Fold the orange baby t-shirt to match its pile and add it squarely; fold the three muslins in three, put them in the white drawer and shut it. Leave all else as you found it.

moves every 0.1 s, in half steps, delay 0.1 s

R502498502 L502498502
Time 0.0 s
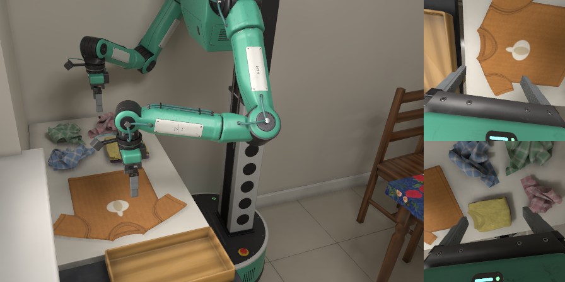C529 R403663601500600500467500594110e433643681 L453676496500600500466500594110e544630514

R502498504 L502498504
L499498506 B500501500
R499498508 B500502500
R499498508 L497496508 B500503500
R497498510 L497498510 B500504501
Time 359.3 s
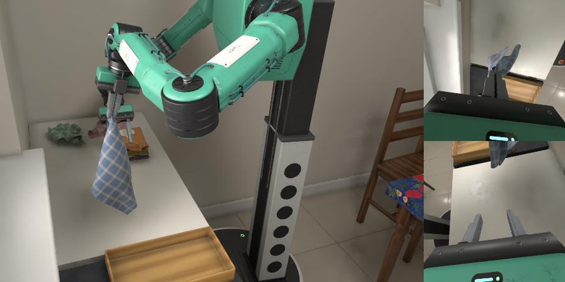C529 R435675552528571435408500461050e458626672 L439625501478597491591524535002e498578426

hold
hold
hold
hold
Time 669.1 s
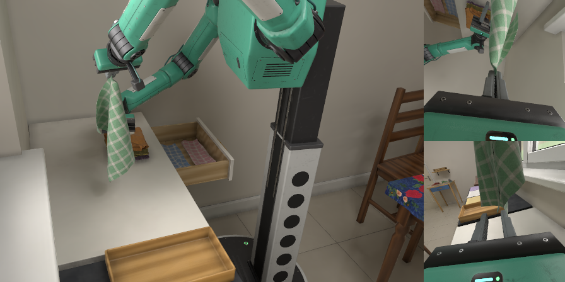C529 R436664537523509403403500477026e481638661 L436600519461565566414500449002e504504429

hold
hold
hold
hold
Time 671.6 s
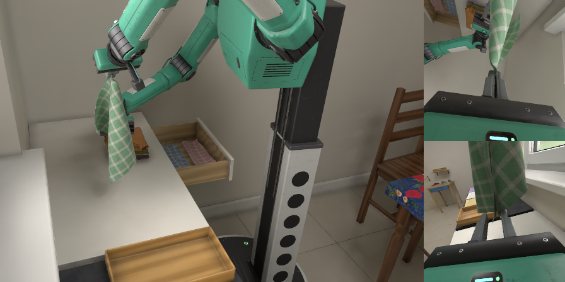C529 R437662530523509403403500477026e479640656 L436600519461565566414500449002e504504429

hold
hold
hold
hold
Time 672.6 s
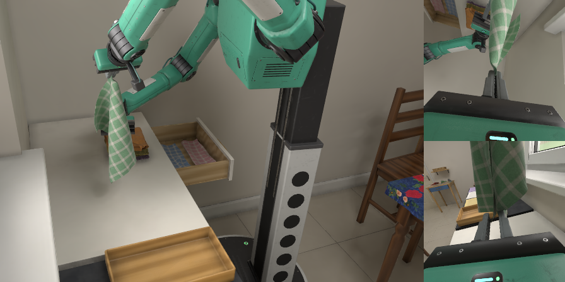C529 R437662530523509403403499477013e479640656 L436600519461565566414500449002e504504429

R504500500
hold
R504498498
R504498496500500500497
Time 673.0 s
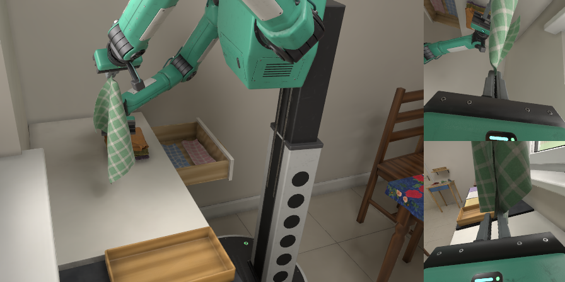C529 R437662530523509403403500477013e480640657 L436600519461565566414500449002e504504429

R504498496500500500496
hold
R502498500500500500504
R502498500500500500497
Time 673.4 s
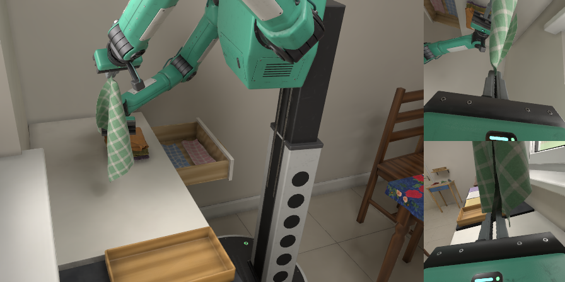C529 R438662530523509403403500477008e480640656 L436600519461565566414500449002e504504429

R502498500500500500497
hold
hold
R502498500500500500495
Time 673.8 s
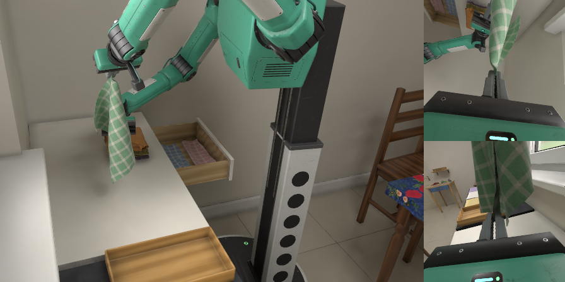C529 R438662530523509403403500477005e480640656 L436600519461565566414500449002e504504429

hold
hold
hold
hold
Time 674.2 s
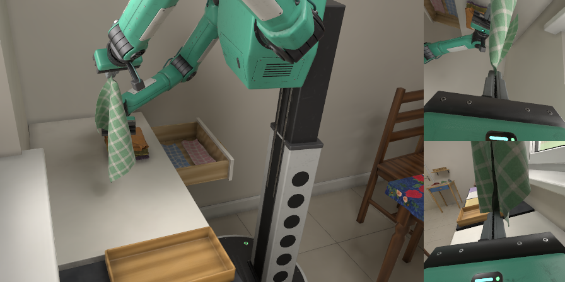C529 R438662530523509403403500477002e480640656 L436600519461565566414500449002e504504429

hold
hold
hold
hold
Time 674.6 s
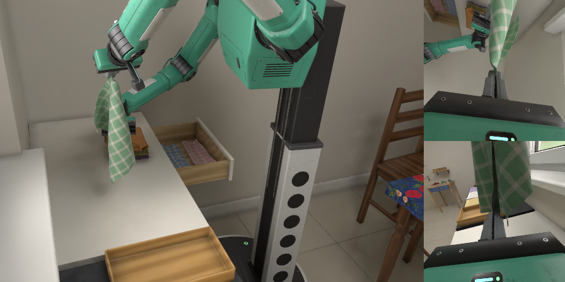C529 R438662530523509403403500477002e480640656 L436600519461565566414500449002e504504429

hold
hold
hold
L504498500502498500500
R500494502505502505500e483486510 L505500493500486498500
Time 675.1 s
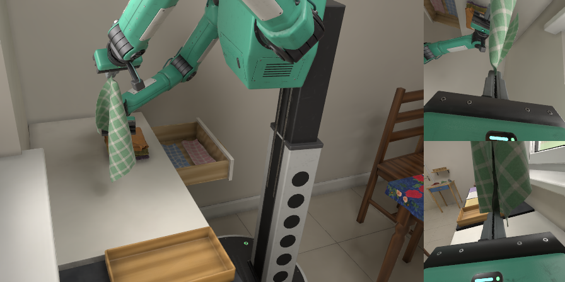C529 R438662530523509403403500477002e480640656 L436600519461565566414500449002e504504429

R498486504513502510500 L506504483501474494500
R497482506515502510500 L507504479501468492500
R499482506515502510500 L507504479501466492500e511528475
R498482504515504510500 L507504479499466494500
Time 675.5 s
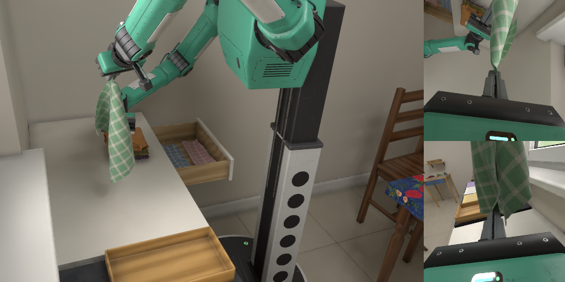C529 R437660530521517404402497478002e475636660 L436601516454566560423504436002e506507426

R496482504515504510500 L507506479499466494500
R498484504515502510500 L507506479501466492500
R497482506513502510500 L507504479501466492500e505534478
R497482506513502510500 L507504479501466494500e503544474
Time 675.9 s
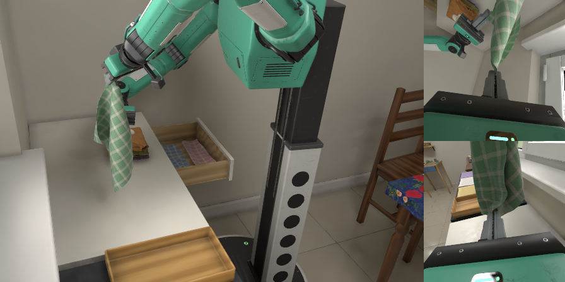C529 R436657531517529406402492480002e469629664 L437602511444568547442508419002e509513420

R497482506515502510500 L507504479501466494500e501550474
R497482506515502510500 L507504479499466492500e496546481
R497482506515502510500 L509506477499466492500e493530491
R497484506515504510500 L509506477501466494500
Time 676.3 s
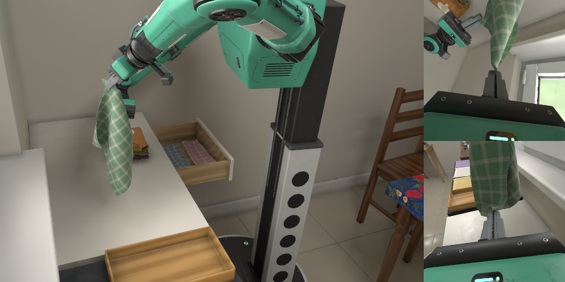C529 R435653532513539409403488480002e463621667 L438604506438571532464511407002e509522415

R495482505515504510500e470464502 L509504479501466494500
R498480504515502510500e470468501 L508508481507468491500
R496478504515502510500e472472497 L506510483514472487500
R496478500515502510500e477478493 L504512482516474488500
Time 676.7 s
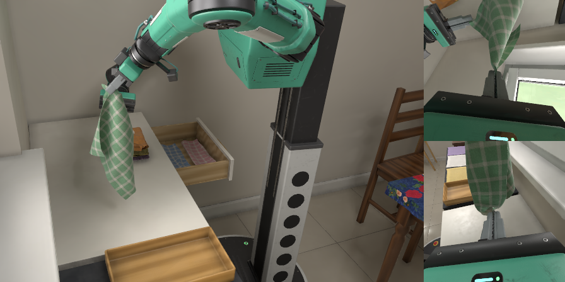C529 R434650533508550414403483481002e457614668 L439605502436574518488514402002e508525414

R494476499513502512500e479480491 L504512482518476488500
R494476499513502512500 L506512485518476488500
R494476501515504510500 L506512485518474488500
R494476501515504510500 L506512485515474490500
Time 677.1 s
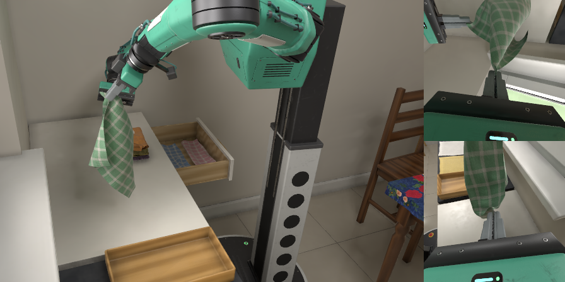C529 R432645533503559419404478481002e452610667 L440608498440578517508527404002e510528412

R494476501515502510500 L504512482515474490500
R494476501515502510500 L506512483518474488500
R494476501515504510500 L506512485518474488500
R496476502513504510500 L506512485518476488500
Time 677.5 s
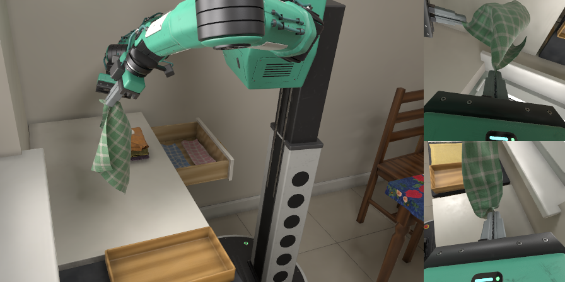C529 R431640533497567426406474480002e448607665 L440611494443581515529537411002e512532410

R496476502513502510500 L504512484518476488500
R494476503515502510500 L504512484517474490500
R494476503515502510500 L506512485515474490500
R494476501515502510500 L506512485516474488500
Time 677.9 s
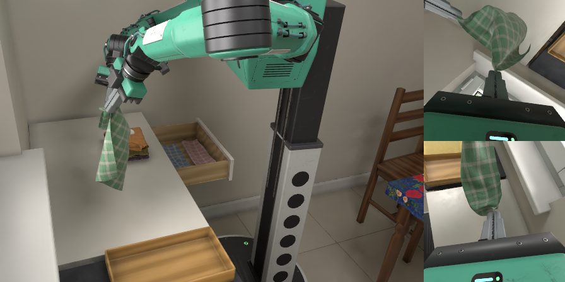C529 R429636533491574434407470479002e445604661 L441614491447584516547544424002e515536407

R494476501515504510500 L506512485518476488500
R494474503515504512500 L506512487518476488500
R496474504513502512500 L506512487517474490500e509508495
R496476500513502510500 L505514491517474490500
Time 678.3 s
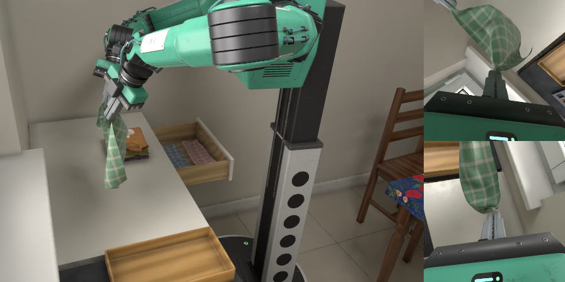C529 R427631533484580442409465478002e440600657 L441617487452586518564548440002e518539405

R494476497513502510500 L505516495518476488500
R493476495515502510500 L504518496519476488500
R493476495515504510500 L504520496519476488500
R495476495513504510500 L504520496519476488500
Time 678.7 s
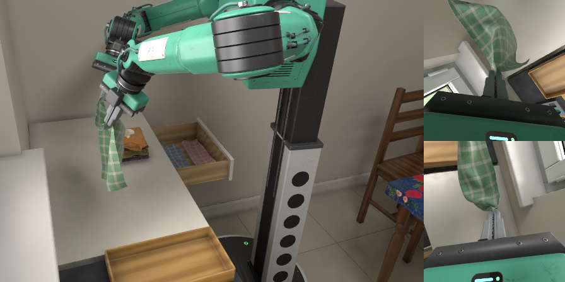C529 R426626533478584451411462475002e436596651 L442621485456587521577549459002e520541404

R496474496513502510500 L504518496518476488500
R494474497513502510500 L504516498517476490500
R494476497513502510500 L504518498519476490500
R494476497513502510500 L502518498519476490500
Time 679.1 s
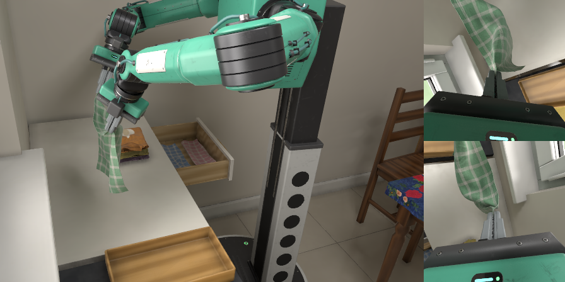C529 R424621531471587460413458473002e431591644 L442625484459588525586546480002e521545403

R495474495515504510500 L502518496519476488500
R495474495515504510500 L504518498519476488500
R495474495513502510500 L504518496519478488500
R494474497513502510500 L504516498517476490500
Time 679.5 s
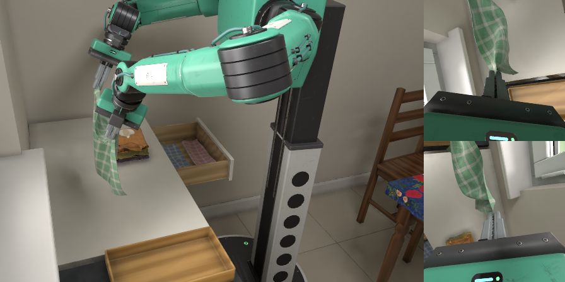C529 R423616530464588470415456471002e428586636 L443629483461587531592540502002e523549402

R494474497513502510500 L504518498518476488500
R496472498513502510500 L504518498519476488500e502508498
R496476498513504508500 L502516498517478490500e502506498
R498484500507502505500 L502508500511486495500e500506500
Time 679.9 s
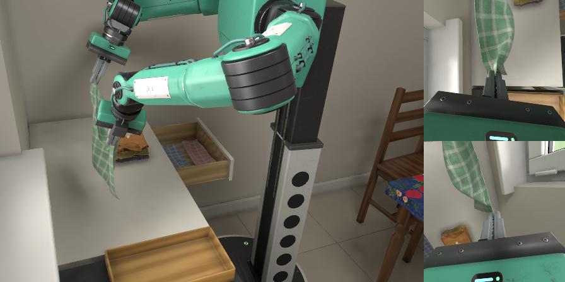C529 R421611529458588479418453467002e425580629 L443634482463585537593530523002e525552401

R500494502504500502500 Le500508500
hold
hold
hold
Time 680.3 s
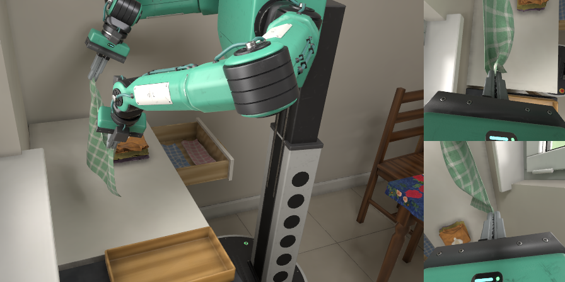C529 R421609529456588483418453466002e425578626 L443635482463584539592527530002e526553401

hold
hold
R504500504
hold
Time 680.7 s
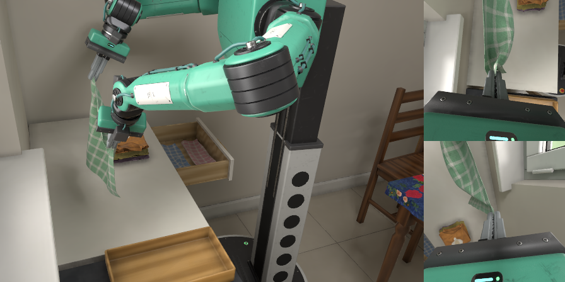C529 R421609529456588483418453466002e425578626 L443635482463584539592527530002e526553401

hold
hold
hold
hold
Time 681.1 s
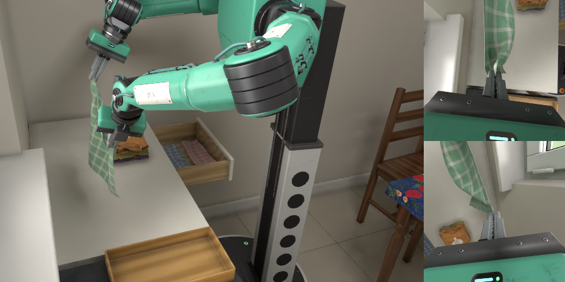C529 R421609529456588483418453466002e425578627 L443635482463584539592527530002e526553401

hold
hold
hold
R500492500 L498512514512500499500
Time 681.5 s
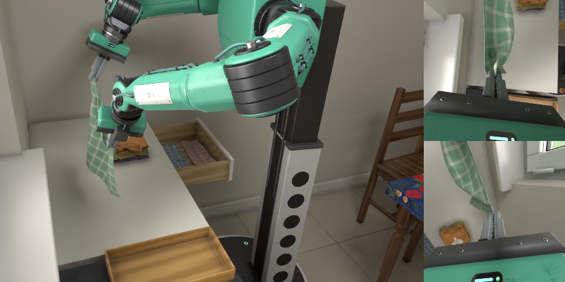C529 R421609529456588483418453466002e425578627 L443635482463584539592527530002e526553401

R500488496 L493526523526502501500
R501486494 L491534527532502504500
R501488492498500500500 L491532527532502504500
R501486494 L493530527530502503500
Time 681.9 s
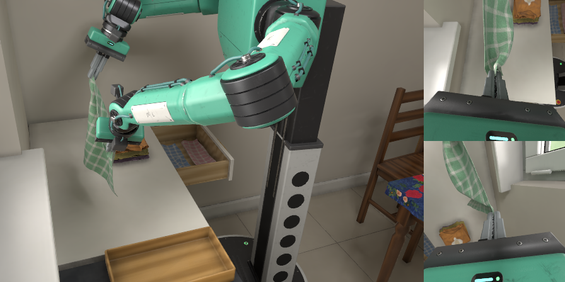C529 R421607527456588483418453466002e424577625 L441641486463576553592522533002e525558401

R500486496 L491528527530502503500
R500486496 L491528527530502503500
R501486494 L491528527532504504500
R503486494 L488528535534506502500
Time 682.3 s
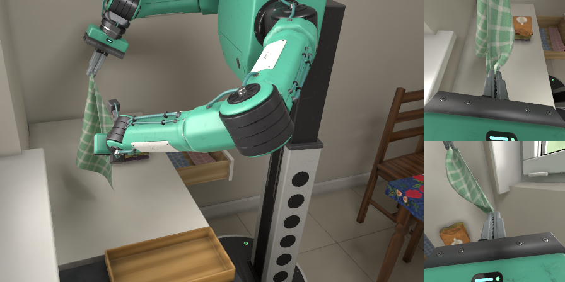C529 R420605526457588482418453467002e424576624 L439647491463562569592516535002e526571401

R504488496 L485526543536506500500
R502488498 L482524548536506498500
R502488500e499490494 L480524550536508498500
R504488500e498488496 L480524550536508498500e488602551
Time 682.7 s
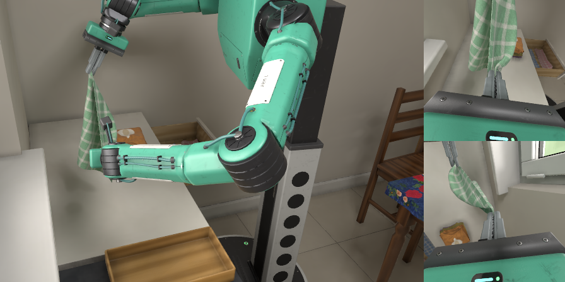C529 R420603524457588482418453467002e424575622 L435653499467542585594507533002e527592406

R504490498 L483524544534506500524e492598553
L493516527522504499500e496564538
R502494500
hold
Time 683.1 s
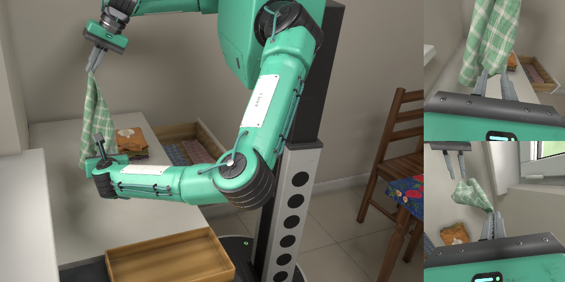C529 R421601524457588482418453467002e423573621 L432657506471524593596499530026e526610415

hold
hold
hold
hold
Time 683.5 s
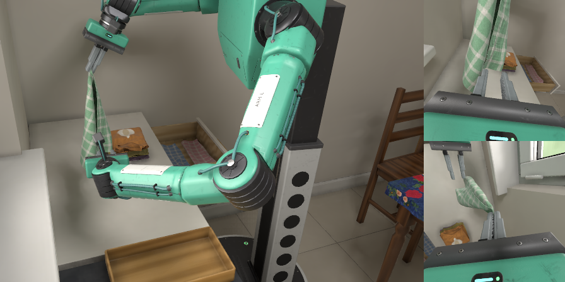C529 R421601524457588482418453467002e423573621 L432657506471524593595499530026e526610416

L502498500
L508500483e514508500
L516504466500500502503e528512499
L519506454e536514498
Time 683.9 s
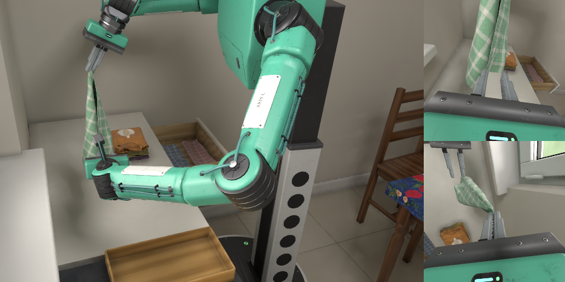C529 R421601524457588482418453467002e423573621 L433658504471524593595499530028e527610415

L519506454e534514500
L519506456e532514500
L519506456e530512499
R502498504 L519506456e527504497
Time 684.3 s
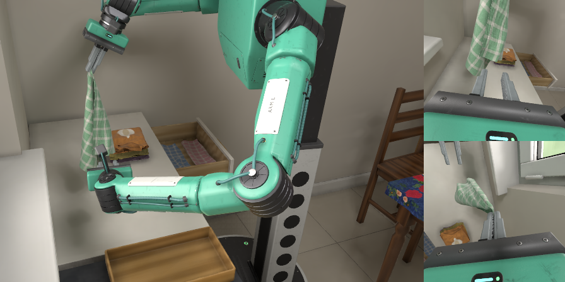C529 R421601524457588482418453467002e423573621 L437659494471524593595500530029e535613415

L519504460
L511502475
L505500493
hold
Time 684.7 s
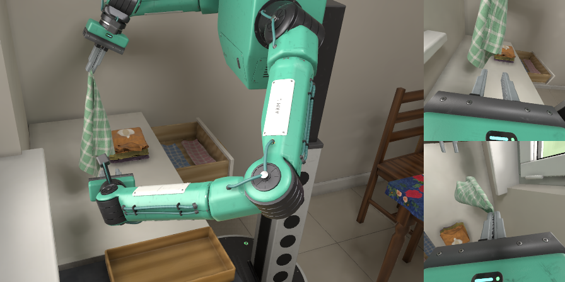C529 R421601524457588482418453467002e423573621 L440661486471524593595500530029e540613413

hold
hold
hold
hold
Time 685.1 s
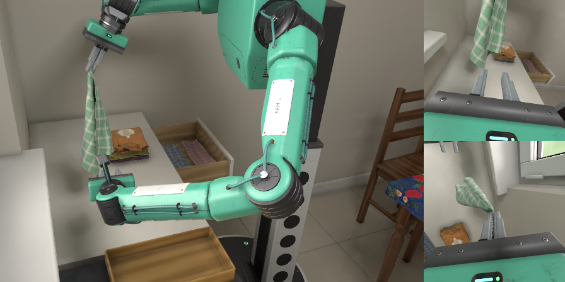C529 R421601524457588482418453467002e423573621 L440660486471524593596500530029e540613413

L502496504
hold
hold
hold
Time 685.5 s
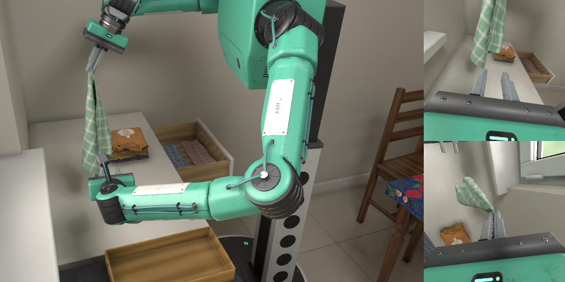C529 R421601524457588482418453467002e423573621 L440660487471524593596500530029e540613413

hold
hold
hold
hold
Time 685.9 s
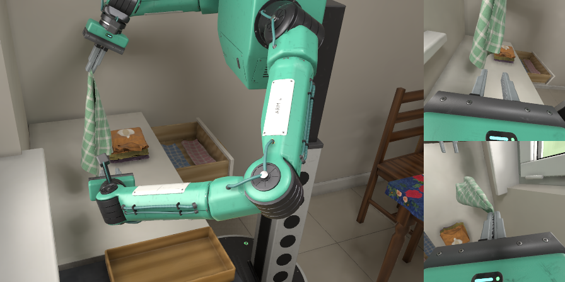C529 R421601524457588482418453467002e423573621 L440660487471524593596500530029e540613413

hold
hold
hold
hold
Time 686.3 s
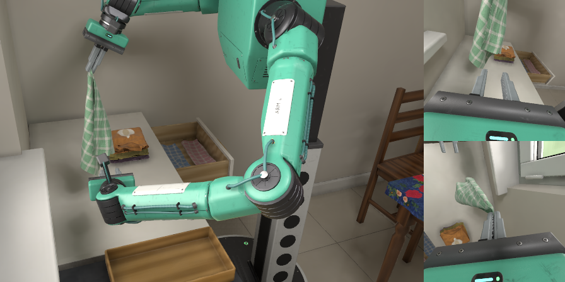C529 R421601524457588482418453467002e423573621 L440660487471524593596500530029e540613413

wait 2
R502498504507492507500
R502498504515486512500
R502498502518482516500
R500498502518482516500
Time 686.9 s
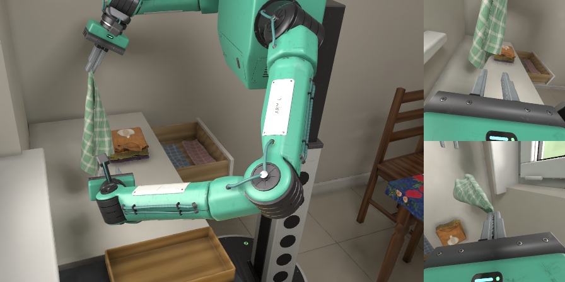C529 R421601524454587484422452460002e423572620 L440660487471524593596500530029e540613413

R500498504516482514500
R501498506516482514500
R502498504518482516500
R502496504518482516500 L502498502
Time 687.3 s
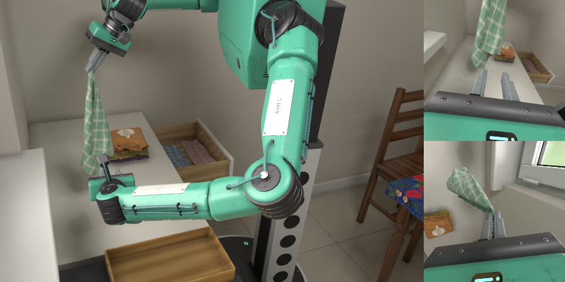C529 R420601524446584489434450444002e423567617 L440660487471524593595500530029e540613413

R502498502516482514500
R500498502516482514500
R500498504518482516500
R502496504518484516500
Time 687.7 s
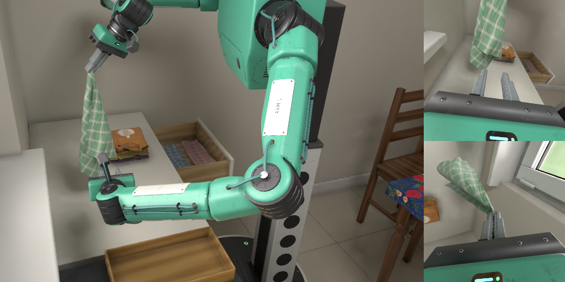C529 R420601524439579492448452430002e422563615 L440660486471524593596500530029e540613413

R502496502516484514500
R502498502516482514500
R500498502518482514500
R500496502518482516500
